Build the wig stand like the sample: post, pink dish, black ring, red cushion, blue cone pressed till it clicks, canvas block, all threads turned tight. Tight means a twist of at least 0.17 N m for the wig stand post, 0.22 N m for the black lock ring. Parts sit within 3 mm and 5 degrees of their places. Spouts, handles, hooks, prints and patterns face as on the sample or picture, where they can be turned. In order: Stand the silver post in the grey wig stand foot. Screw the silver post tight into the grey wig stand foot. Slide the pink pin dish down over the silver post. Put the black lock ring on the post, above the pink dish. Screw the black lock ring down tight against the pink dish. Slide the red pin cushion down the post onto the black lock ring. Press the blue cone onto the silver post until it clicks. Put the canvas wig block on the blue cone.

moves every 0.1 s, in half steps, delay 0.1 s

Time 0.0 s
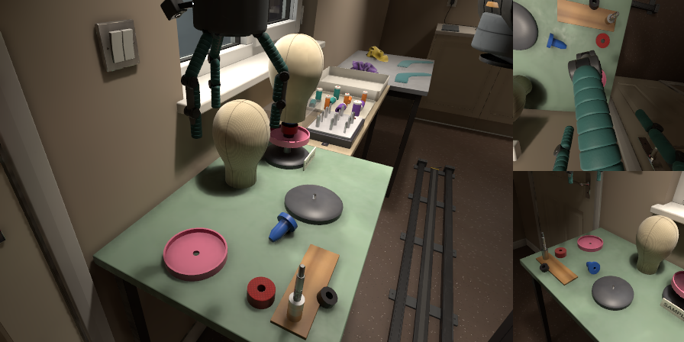C532 R491555367498600498540499409128e541448361

hold
R500502500
R500510500e500510500
R500522500e500522500
R500532500e502532500
R500540500e500540500
R500546500e498544500
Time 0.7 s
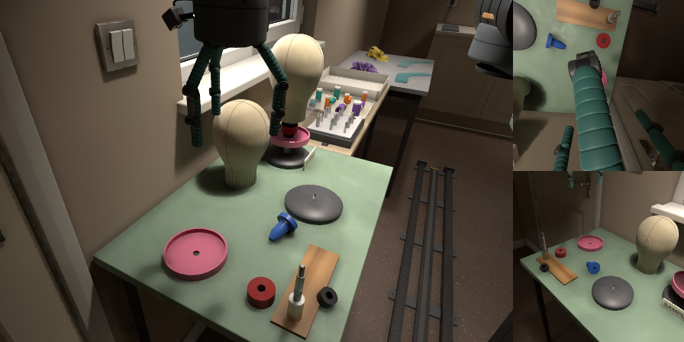C532 R491559367498600498540499409128e541452361

R500552500e496546500
R500550500e496544500
R500542500e500540500
R500538500e502538500
R500540500e500540500
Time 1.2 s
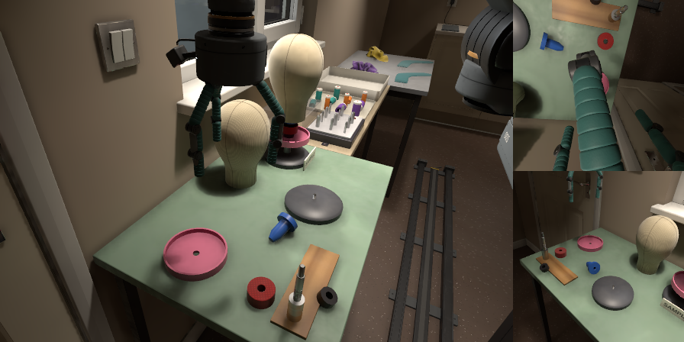C532 R491573367498600498540499408128e540466361

R500540500e500540500
R500536500e502538500
R500538500e502540500
R500542500e500542500
R500540500e500540500
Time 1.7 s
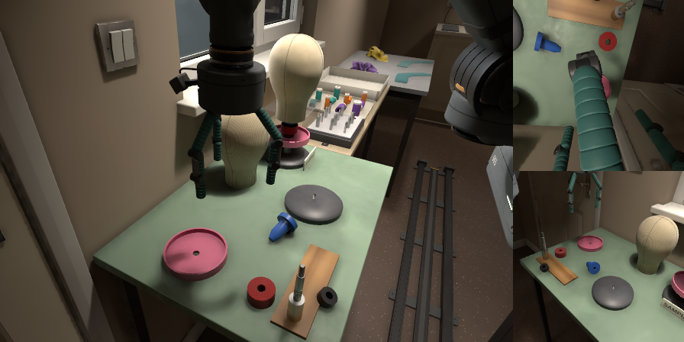C532 R491584367498600498540499409128e540477361

R500542500e500540500
R500538500e500540500
R500538500e502540500
R500540500e500542500
R500544500e500542500
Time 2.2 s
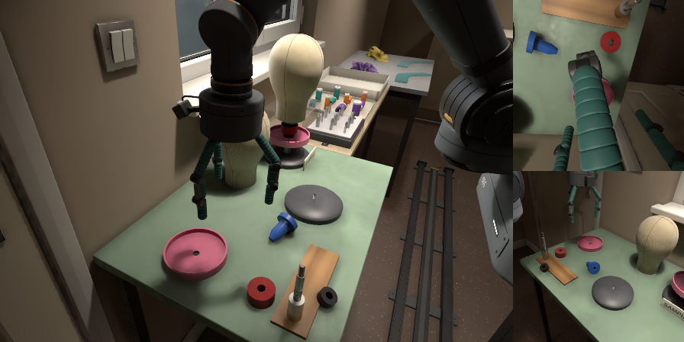C532 R491594367498600498540499409128e540486361

R500542500e500542500
R500542500e500542500
R500540500e500542500
R500536500e502540500
R500528500e506536500
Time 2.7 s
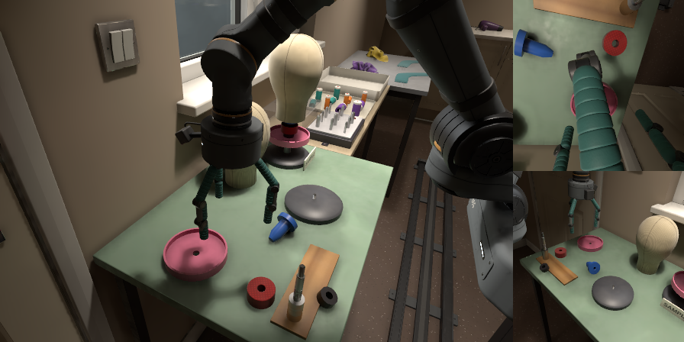C532 R491607367498600498540499409128e540500361

R500518500e504524500
hold
hold
hold
hold
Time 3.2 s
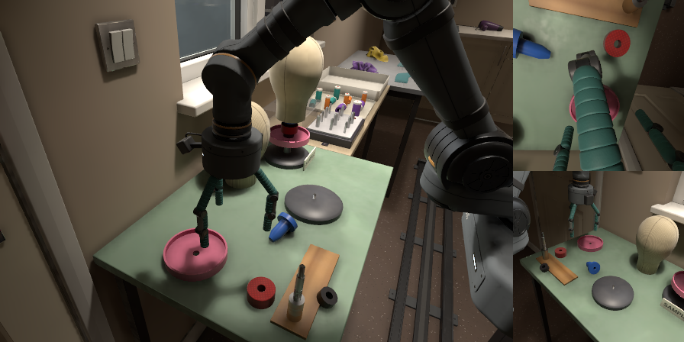C532 R491610367498600498540499409128e541502361

R513492487500492504496
R526478474501480508478
R534464468503456514500
R532458468507432520473
R530458470511420519500
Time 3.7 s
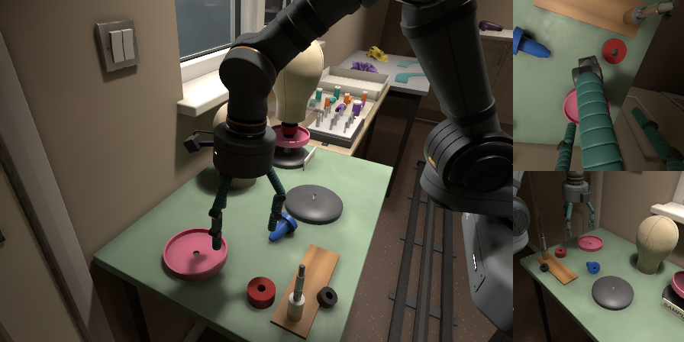C532 R497604361490600499561505421108e554494357

R528458474513416517477
R530460472515414513500
R532464470517414511482
R534466468518414505500
R536470467520414497477
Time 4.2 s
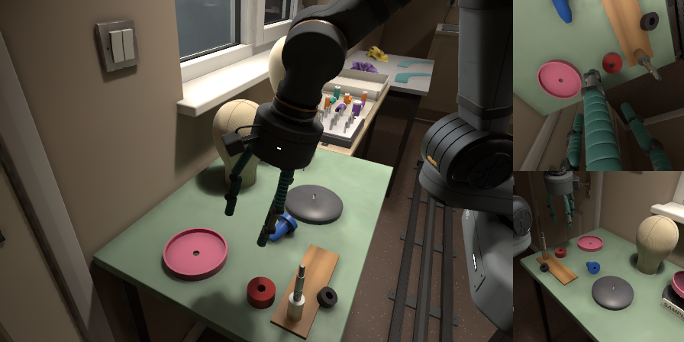C532 R504594354476597499596523483078e570489357

R538476465519416491500
R540482463517414485488
R541490461515414481500
R542500463512416477500
R542516463506426477500
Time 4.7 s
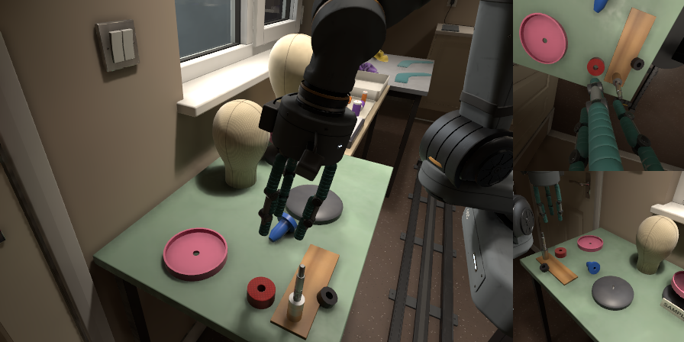C532 R516588344487599500573510567050e576488356

R540530465503438480500
R526536476501462486500
R513534489500484494500
R504522496
hold
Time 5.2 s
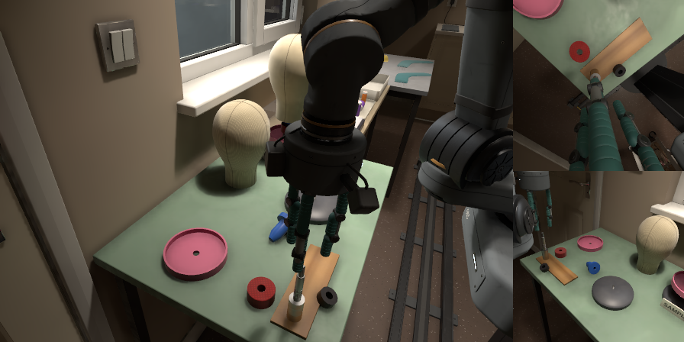C532 R523595337500600500542500591050e570490354

R500500500500500500500
hold
R500502500
R500520500
R498544500
R496568500
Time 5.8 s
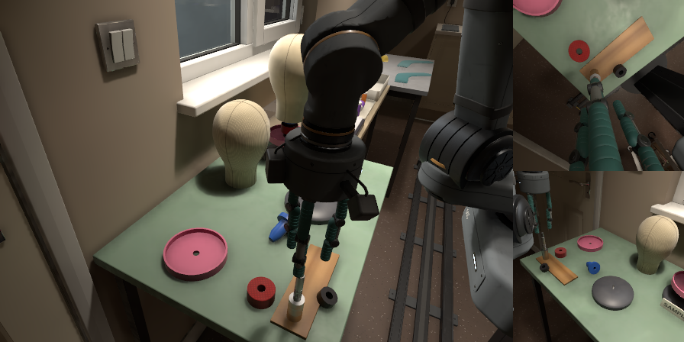C532 R523597337500600500542500591050e569490353

R496584502
R500586502
R500580500
R500570500
R500558500500500500500
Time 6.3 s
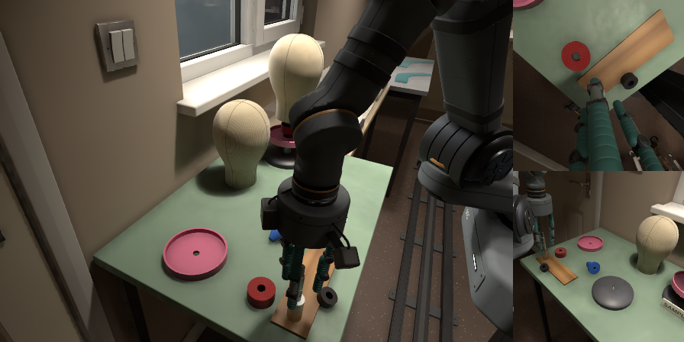C532 R523618337500600500542500591050e554496348

R500546500
R500536500500498502468
R500520500
R500504500500502500500
hold
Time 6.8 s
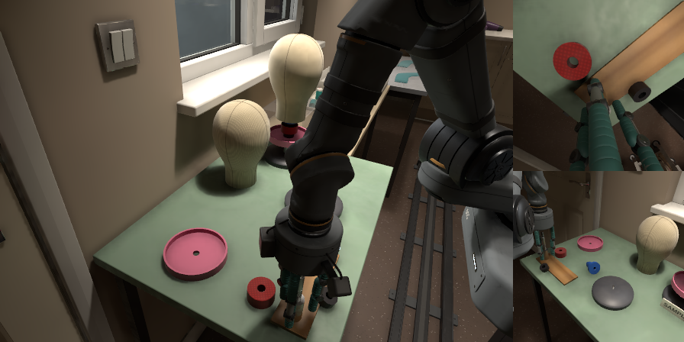C532 R522630337500600500542500591045e545502345

hold
hold
hold
hold
hold
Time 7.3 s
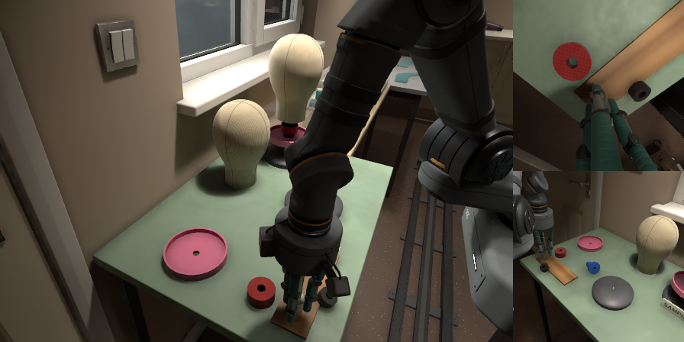C532 R523630337501600500543499590027e545502345

R500480500
R500456504500498500500
R505440520500492500500
R511436539500482500500
R517440565500464500500
